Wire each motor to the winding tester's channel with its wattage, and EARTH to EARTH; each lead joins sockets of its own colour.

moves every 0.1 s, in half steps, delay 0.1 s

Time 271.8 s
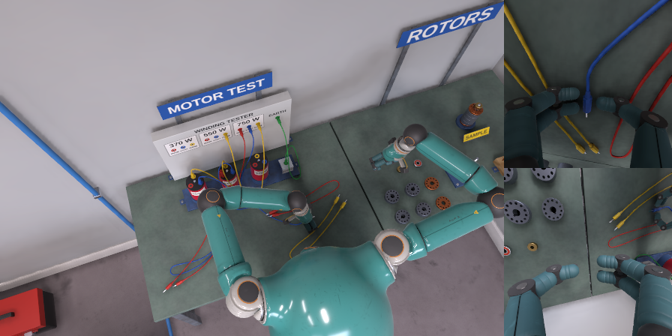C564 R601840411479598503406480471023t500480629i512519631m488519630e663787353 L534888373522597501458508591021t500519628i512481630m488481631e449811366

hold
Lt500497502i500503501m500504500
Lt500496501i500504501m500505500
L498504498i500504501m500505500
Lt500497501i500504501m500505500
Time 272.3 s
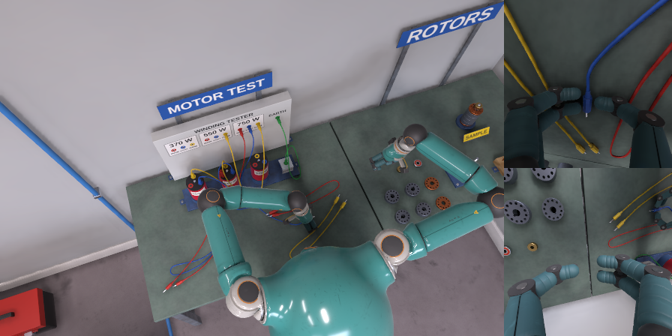C564 R601840411479598503406480471023t500480629i512519631m488519630e663787353 L534888373522597501459508591015t500516629i512484630m488485631e449811366

Lt500497501i500504501m500505500
Li500504501m500505500
R500500500 Lt500497500i500504501m500505500
Lt500502500i500504501m500500499
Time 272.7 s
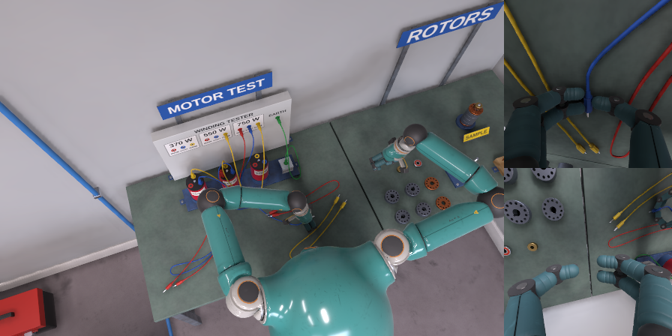C564 R601840411479598503406480471023t500480629i512519631m488519630e663787353 L534888373522597501459508591008t500514630i512488630m488489631e449811366

Li500505500m500499499
hold
Lt500498499i500500501m500502499
Lt500494497i500501499m500505498
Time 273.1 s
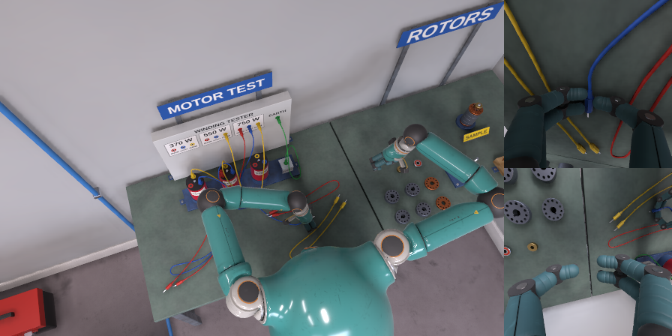C564 R601840411478598503406480471023t500480629i512519631m488519630e663787352 L534888373522597501459509591008t500515629i512491630m488489630e449811366

Lt500491496i500504498m500507497
Lt500491496m500507497
L498502500i500506498
Lm500508497
Lm500508496
Lt500492495
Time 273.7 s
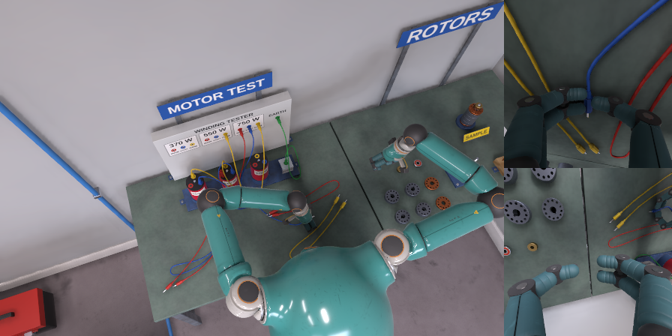C564 R601840411478598503406480471023t500480629i512519631m488519630e663787352 L534888373522597501459509591005t500513629i512491630m488490630e449811366

hold
Lt500489494i500508496m500510495
L498500500t500483488i500513492m500516491
L498494500t500479484i500517489m500519488
L498482500t500480485i500516490
L498470502t500483488i500513493m500516491
L492458504500496498500t500484489i500512494m500515492
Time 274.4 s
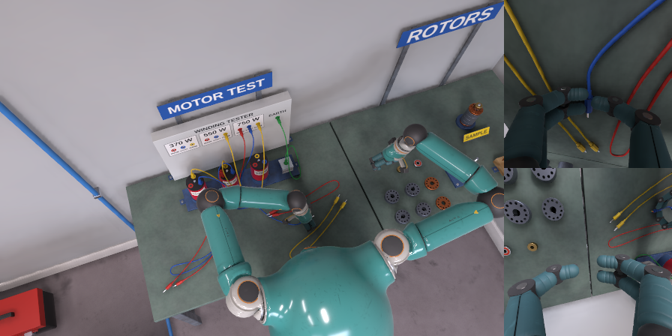C564 R601840411479598503406480471023t500480629i512519631m488519630e663787352 L534886373522597501459509591004t500512629i512493629m488490631e448809365

L482450508500490496500
L468440514500482494500t500483489i500512493
L456432522500474490500
L442420527500466488500e426456453
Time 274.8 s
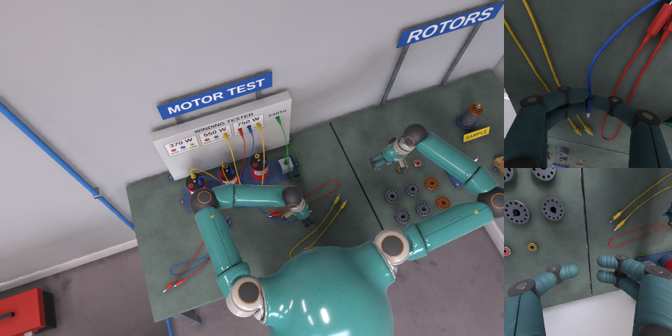C564 R601840411478598503406480471023t500480629i512519631m488519630e663787352 L530876375525597503452510587004t500512630i512493630m488490631e442804363

L432410531498460484500e423452441
L430408531498456482500
L428410533496454480500t500482487i500513492m500517490
L424412537496452478500t500483488m500516491
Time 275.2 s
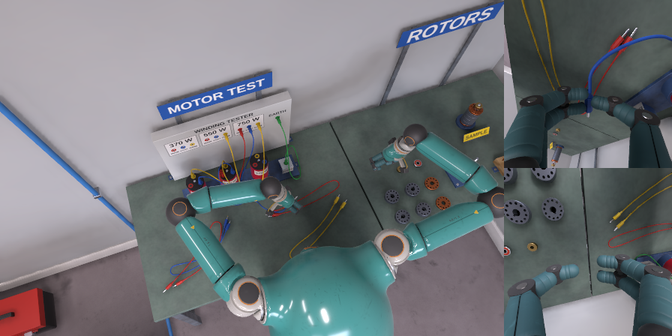C564 R601840411478598503406480471023t500480629i512519631m488519630e663786352 L516857381534593511430517570004t500512630i512493630m488490631e426795350

L422418539494452476500
L418424541492452474500
L414430545492454474500
L409440551490456472500
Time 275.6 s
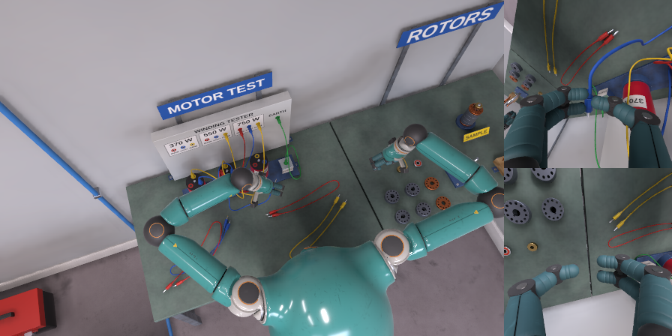C564 R601840411478598503406480471023t500480629i512519631m488519630e663786352 L497836391546586523414536536004t500512630i512493630m488490631e410791330

L405452555490456472500
L401464559490458472500e478502456
L399476563488462472500e484506468
L397484567488464472500
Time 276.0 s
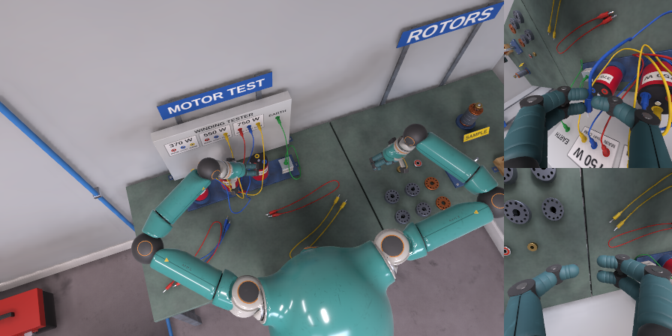C564 R601840411478598503406480471023t500480629i512519631m488519630e663786352 L479827402553578532416554508004t500512630i512493630m488490631e406791322

L401492567488468474500
L419502567492476478500
L441516563494482486500t500482487m500517490
L467518550498490494500
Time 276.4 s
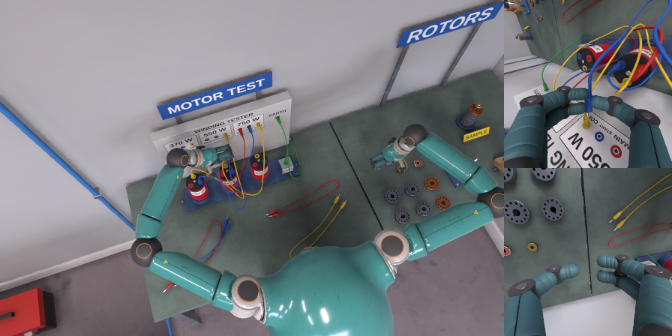C564 R601840411479598503406480471023t500480629i512519631m488519630e663787352 L457825419560569539430570483004t500512630i512493630m488490631e405796324

L486514530t500483488m500516491
L494508514500500500500
L496504508
hold
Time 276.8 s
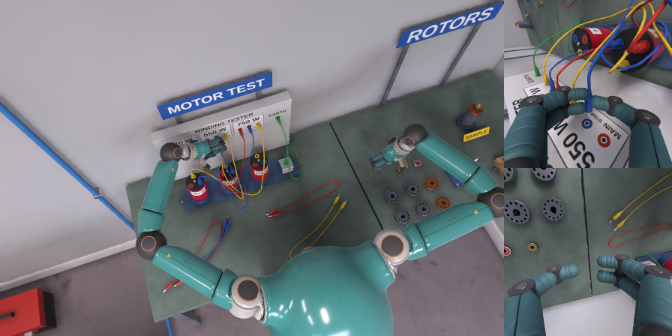C564 R601840411479598503406480471023t500480629i512519631m488519630e663787352 L454828424560569540432571481004t500512630i512493630m488490632e407798327

L500502502
hold
hold
hold
L498498506
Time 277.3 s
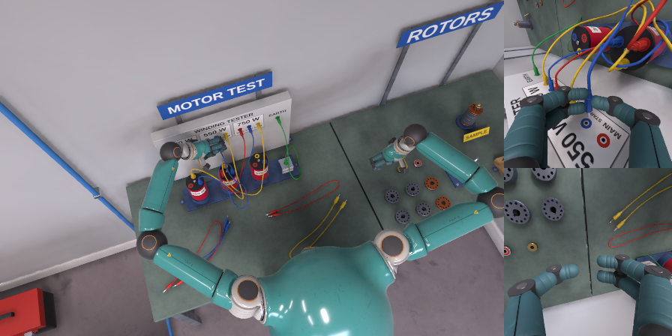C564 R601840411479598503406480471023t500480629i512519631m488519630e663787352 L454828425560569540432571481004t500512630i512493630m488490632e407798328

L498496514502502500500
L500496516502504500500
L498498516
L496498514500502500500
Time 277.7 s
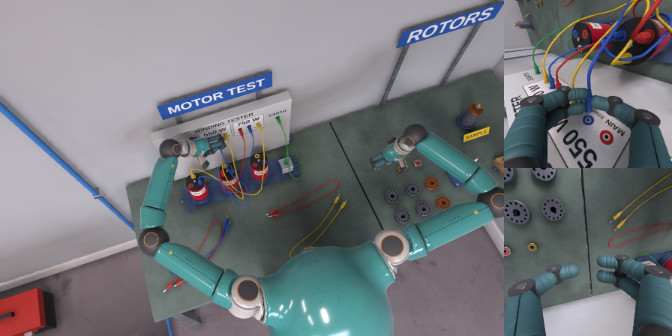C564 R601840411479598503406480471023t500480629i512519631m488519630e663787352 L453828428561568540432571483004t500512630i512493630m488490632e408798330

L496500514
L496500514
L496500512
L498500512
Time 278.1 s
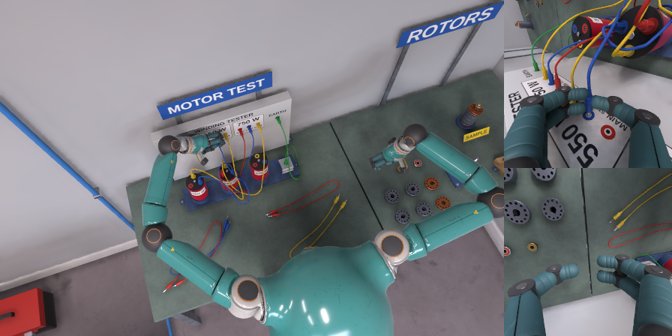C564 R601840411479598503406480471023t500480629i512519631m488519630e663787353 L452828430561568539432571483004t500512630i512493630m488490632e410799333

L496500512t500481486i500514491m500517489
L498500508t500479484i500516490m500519488
Lt500477482i500517488m500521486
hold
hold
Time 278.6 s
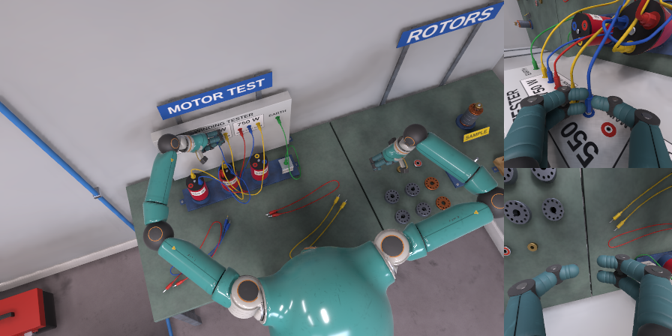C564 R601840411479598503406480471023t500480629i512519631m488519630e663787352 L452828432561569539432571483004t500512630i512493630m488490632e411799335

L498500512
L496500518
L494498520
L494500518
L494500518
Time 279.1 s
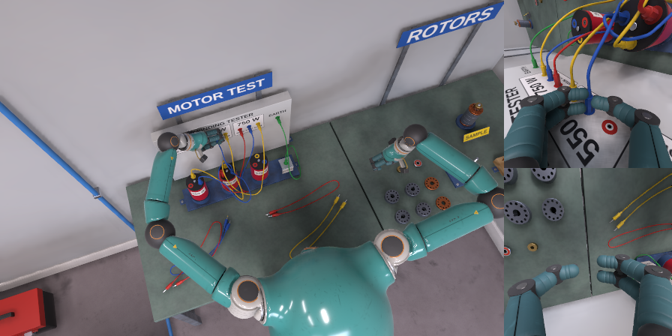C564 R601840411479598503406480471023t500480629i512519631m488519630e663787352 L451827433561569539431571483004t500512630i512493630m488491631e412799337

hold
hold
L498500508
L500500502
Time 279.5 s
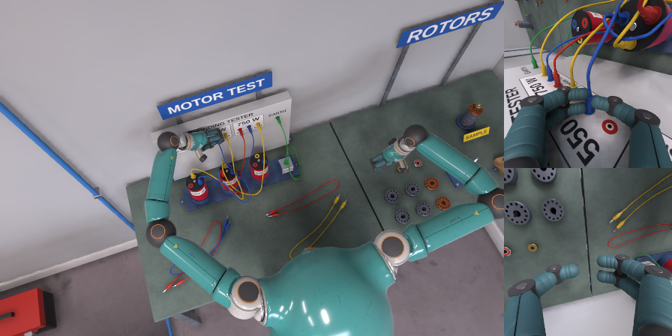C564 R601839410478598503406480471023t500480629i512519631m488519630e663787352 L451827433562569538431571483004t500512630i512493630m488491631e413799337

L500500500
L502500498
L502500498
hold
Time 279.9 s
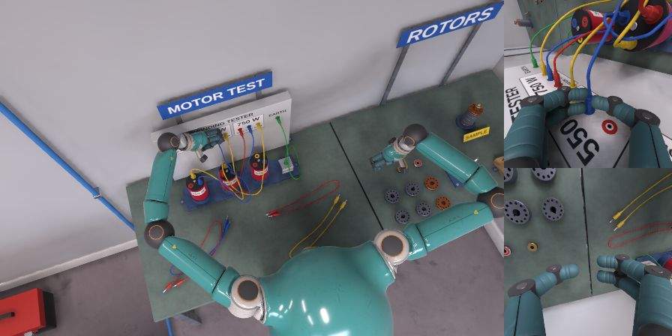C564 R601840411479598503406480471023t500480629i512519631m488519630e663787353 L451827433561568540432571483004t500512630i512493630m488491632e412799336

hold
L502500500t500479484i500515490m500519488
L500500500t500488491i500506495m500509493
L498496496t500500498i500495499m500498498
L496492490t500501499i500495500m500497499
L492484482t500509499i500488500m500490499
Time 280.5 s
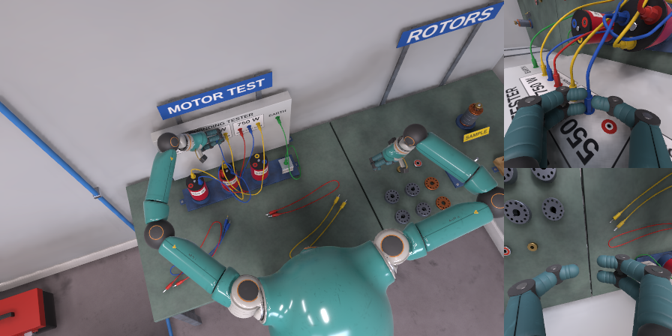C564 R601840411479598503406480471023t500480629i512519631m488519630e663787352 L451827433561569539432571483006t500513630i512490630m488489631e412799335

L486478476t500510500i500490501
L480474464502502502500t500506500i500494501m500494500
L480472452506508508500t500501500
L479476438516524520500
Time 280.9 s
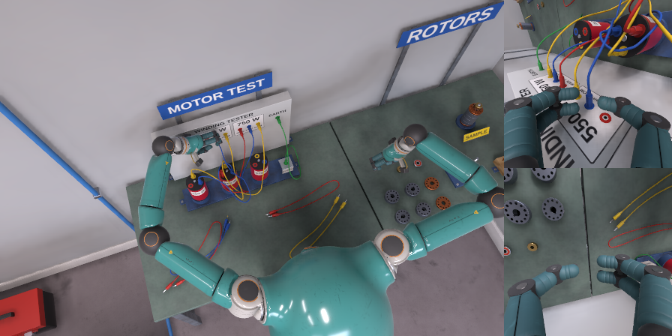C564 R601840411478598503406480471023t500480629i512519631m488519630e663787352 L448822426561569540430570485023t500521629i512481631m488481630e409797330

L479482428528542534500
L477494426534552542500
L475502426534558544500
L475506428532562544500
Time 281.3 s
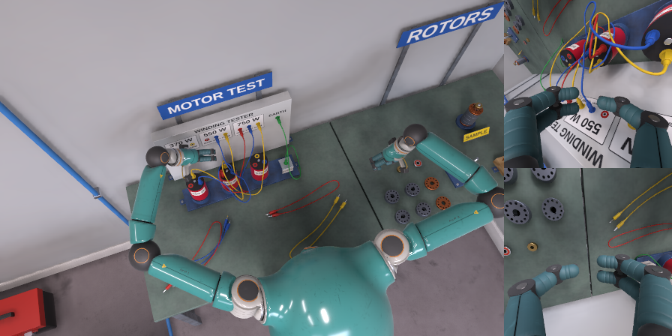C564 R601840411478598503406480471023t500480629i512519631m488519630e663787352 L442820409553577536415545529022t500520629i512481631m488481630e403793315

L477506430532564544500
L479506434530566544500e491484448
L477508436528568542500
L477510438526570542500
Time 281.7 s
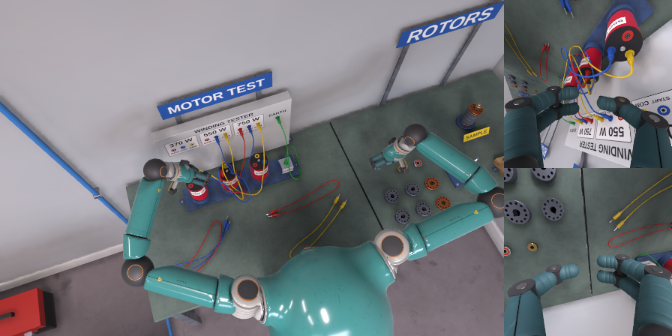C564 R601840411478598503406480471023t500480629i512519631m488519630e663787352 L438821395544584532429511569022t500520629i512481631m488481630e401791306

L477514440524572540500
L477512442520572540500
L477516444518574538500
L477518446516576536500
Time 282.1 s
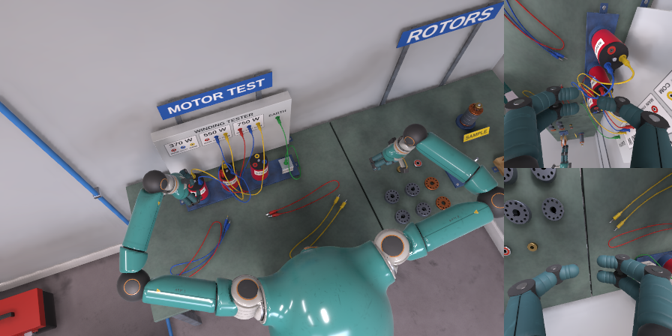C564 R601840411478598503406480471023t500480629i512519631m488519630e663786352 L432824382532591526475481595022t500520629i512481631m488481630e400790296

L475522446514576536500
L473524450512578536500
L472526452510578534500
L472530452506580532500
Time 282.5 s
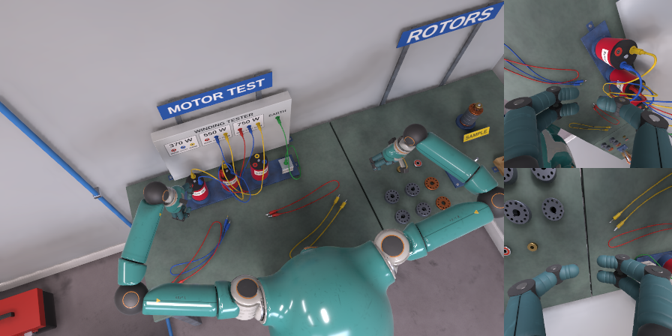C564 R601840411478598503406480471023t500480629i512519631m488519630e663786352 L426829370521596520537473589022t500520629i512481631m488481630e400788287

L472532454504580530500
L470536458502580530500
L470538460500580528500
L470542464496582526500
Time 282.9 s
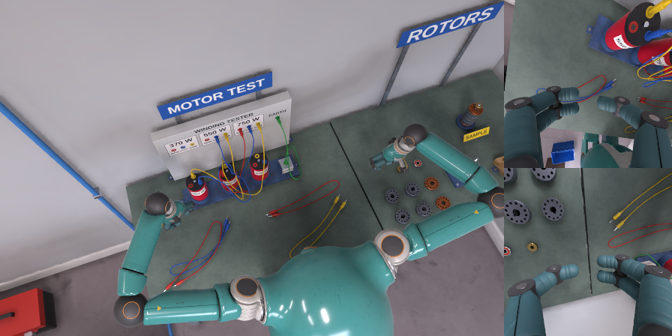C564 R601840411478598503406480471023t500480629i512519631m488519630e663786352 L420837360509599514585485550022t500520629i512481631m488481630e401786279

L468546466494582526500
L466550468492580524500
L466552468488580522500
L466552468486580522500e500506490
